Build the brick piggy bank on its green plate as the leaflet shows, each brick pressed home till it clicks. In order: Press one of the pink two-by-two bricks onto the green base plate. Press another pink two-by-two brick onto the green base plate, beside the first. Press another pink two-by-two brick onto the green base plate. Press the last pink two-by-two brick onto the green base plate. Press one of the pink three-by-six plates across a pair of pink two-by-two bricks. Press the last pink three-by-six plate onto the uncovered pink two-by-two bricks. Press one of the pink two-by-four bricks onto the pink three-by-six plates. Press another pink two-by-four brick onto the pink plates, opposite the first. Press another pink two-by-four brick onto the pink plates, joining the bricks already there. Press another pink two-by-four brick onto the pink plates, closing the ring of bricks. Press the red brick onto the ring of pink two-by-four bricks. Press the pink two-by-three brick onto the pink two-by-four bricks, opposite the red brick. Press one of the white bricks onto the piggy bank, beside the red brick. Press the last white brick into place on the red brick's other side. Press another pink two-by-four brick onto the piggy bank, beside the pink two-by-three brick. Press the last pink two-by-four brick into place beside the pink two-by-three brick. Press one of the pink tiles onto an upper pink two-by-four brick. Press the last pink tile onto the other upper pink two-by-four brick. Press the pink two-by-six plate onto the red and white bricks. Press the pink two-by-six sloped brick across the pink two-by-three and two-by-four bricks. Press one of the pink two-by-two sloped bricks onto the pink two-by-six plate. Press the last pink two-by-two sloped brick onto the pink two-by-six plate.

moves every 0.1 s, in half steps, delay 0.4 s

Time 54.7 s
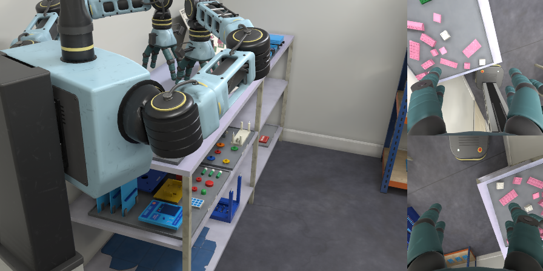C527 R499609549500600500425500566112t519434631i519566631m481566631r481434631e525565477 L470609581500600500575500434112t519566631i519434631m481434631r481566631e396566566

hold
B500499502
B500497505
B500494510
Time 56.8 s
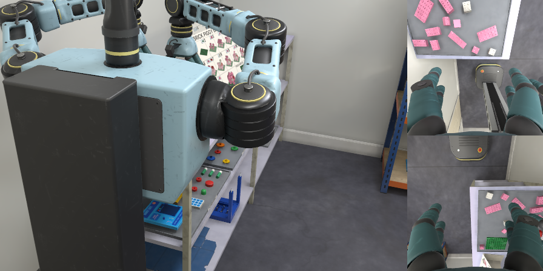C527 R485608551500600500406500533112t519434631i519566631m481566631r481434631e536564495 L447608570500600500595500467112t519566631i519434631m481434631r481566631e384565528

B506450582
B507448584
B507447586
B507447588
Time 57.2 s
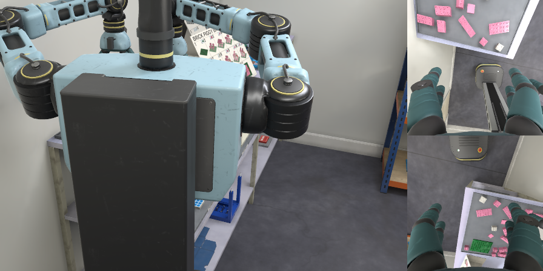C527 R478608550500600500401500512112t519434631i519566631m481566631r481434631e540564506 L437608561500600500599500488112t519566631i519434631m481434631r481566631e384565506

B507446589
B508445589
B508445590
B508445591
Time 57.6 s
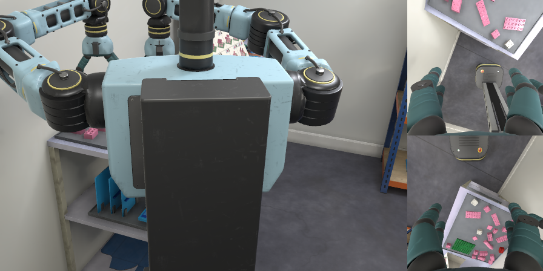C527 R470608547500600500401500488112t519434631i519566631m481566631r481434631e541564519 L427608547500600500599500513112t519566631i519434631m481434631r481566631e389565482

B507445591
B507444591
B507445590
B508445589
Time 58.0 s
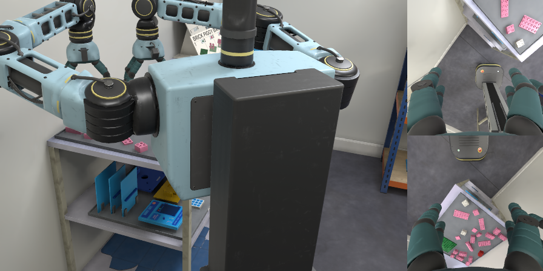C527 R463608542500600500407500463112t519434631i519566631m481566631r481434631e538564533 L421608531500600500593500538112t519566631i519434631m481434631r481566631e401565458

B507446588
B507447588
B507448586
B507448584
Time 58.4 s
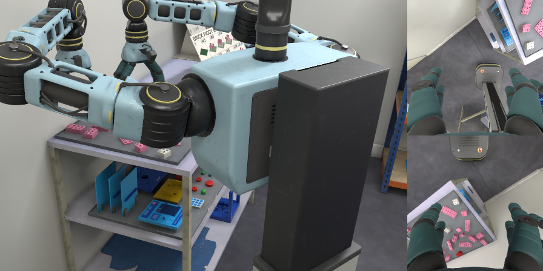C527 R457608535500600500420500440112t519434631i519566631m481566631r481434631e532564546 L420608513500600500580500561112t519566631i519434631m481434631r481566631e420565438

B506450582
B506452580
B506453577
B506454574
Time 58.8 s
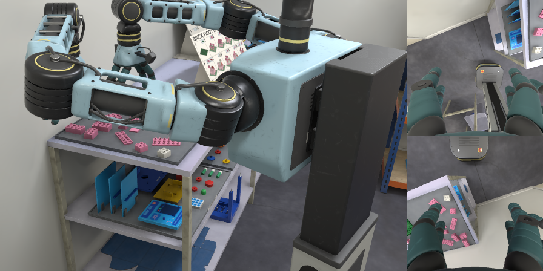C527 R453608527500600500438500421112t519434631i519566631m481566631r481434631e523564556 L423608497500600500562500579112t519566631i519434631m481434631r481566631e441565423

B505456570
B505459567
B504461564
B504463561
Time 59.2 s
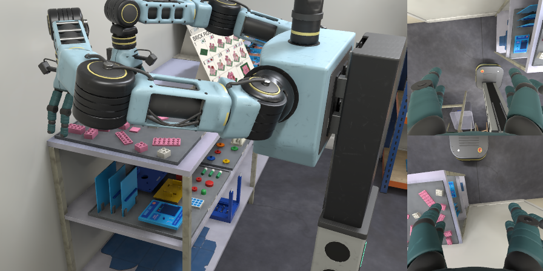C527 R452608519500600500458500409112t519434631i519566631m481566631r481434631e513564564 L429608482500600500542500591112t519566631i519434631m481434631r481566631e464565415

B504465557
B504468552
B503471548
B502473544
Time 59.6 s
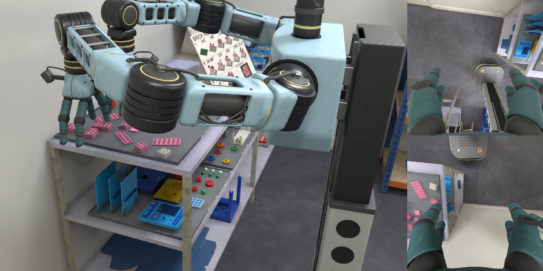C527 R452608512500600500477500403112t519434631i519566631m481566631r481434631e503564568 L437608472500600500523500597112t519566631i519434631m481434631r481566631e484565413

B502476539
B502479534
B501482530
B501484526
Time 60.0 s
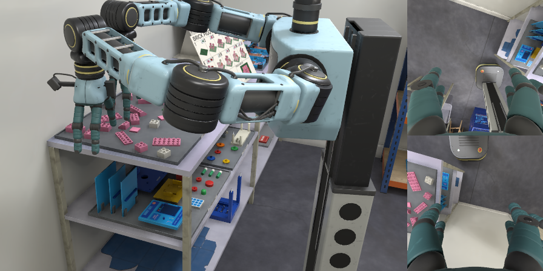C527 R453608506500600500494500400112t519434631i519566631m481566631r481434631e493564570 L445608464500600500506500600112t519566631i519434631m481434631r481566631e504565415

B501487520
B501491515
B500494510
hold
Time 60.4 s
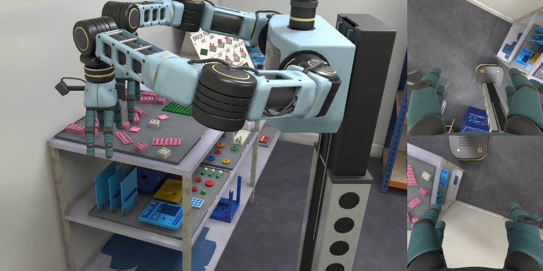C527 R454608503500600500502500400112t519434631i519566631m481566631r481434631e489564571 L450608461500600500497500600112t519566631i519434631m481434631r481566631e511565416

hold
hold
hold
hold
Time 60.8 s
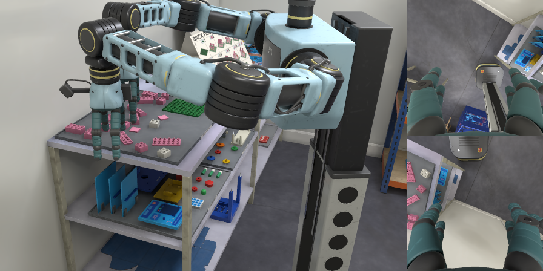C527 R455608502500600500507500400112t519434631i519566631m481566631r481434631e487564571 L452609459500600500492500600112t519566631i519434631m481434631r481566631e516565417

hold
E492500
E473499
E445499
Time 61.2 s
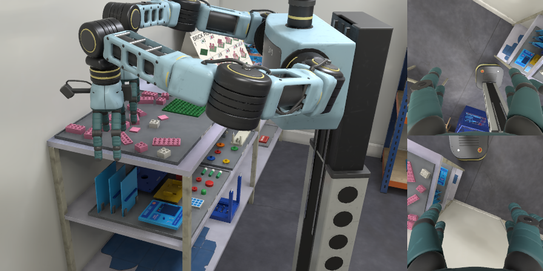C527 R455608502500600500507500400112t519434631i519566631m481566631r481434631e487564571 L452609459500600500493500600112t519566631i519434631m481434631r481566631e516565417

E414498
E386497
E361496
E343496
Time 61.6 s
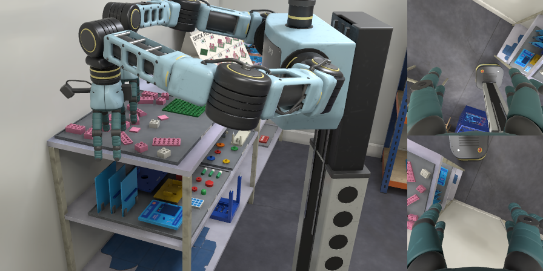C527 R455608502500600500507500400112t519434631i519566631m481566631r481434631e487564571 L452608459500600500493500600112t519566631i519434631m481434631r481566631e516565417

E332496
E328496
E332496
E344496
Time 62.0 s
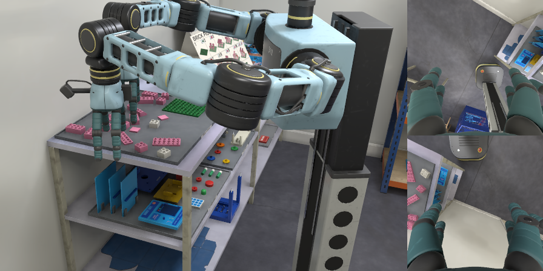C527 R455608502500600500507500400112t519434631i519566631m481566631r481434631e487564571 L452608459500600500493500600112t519566631i519434631m481434631r481566631e516565417

E363497
E387497
E417498
E449499
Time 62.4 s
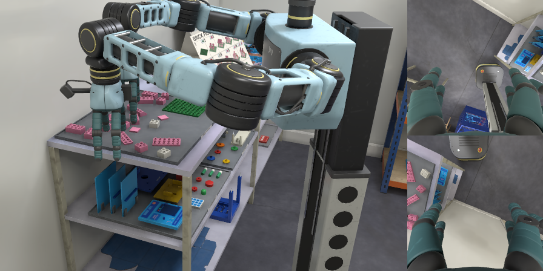C527 R455608502500600500507500400112t519434631i519566631m481566631r481434631e487564571 L452608459500600500493500600112t519566631i519434631m481434631r481566631e516565417

hold
hold
hold
hold
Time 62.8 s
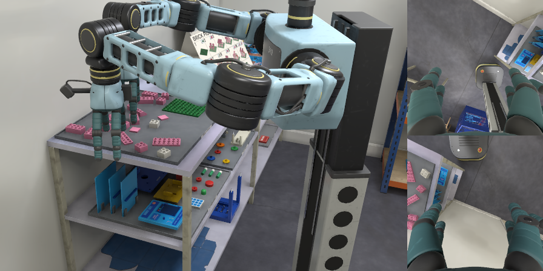C527 R455608502500600500507500400112t519434631i519566631m481566631r481434631e487564571 L452608459500600500493500600112t519566631i519434631m481434631r481566631e516565417

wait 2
R503494503t500504500i500496500m500496500r500504500
R502490504t500512500i500488500m500488500r500512500
R502484507
R501484514499496502500t500511500i500489500m500489500r500511500
R499486536499490502500t500511499i500490499m500490499r500510499
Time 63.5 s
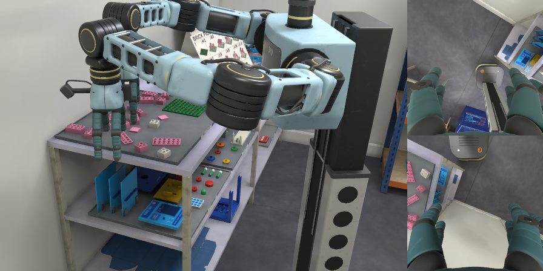C527 R455608502500600500507500400112t519434631i519566631m481566631r481434631e487563571 L452608459500600500493500600112t519566631i519434631m481434631r481566631e516565417

R495492564500482503500t500511500i500489500m500489500r500511500
R492506603499474504500t500511500i500489500m500489500r500511500
R489526634499466507500t500512500i500488500m500488500r500512500e494516631
R486560656499458507500t500512500i500489500m500489500r500511500e506530654
